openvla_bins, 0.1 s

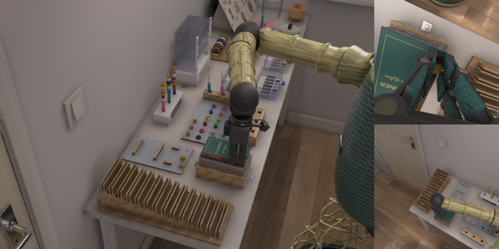R 159 104 1402, -1 78 63, -23 61 -76, 13. Base. Camera 1091, 1 -77 -64

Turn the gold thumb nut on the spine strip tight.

128 128 128 128 158 154 1 128 128 128
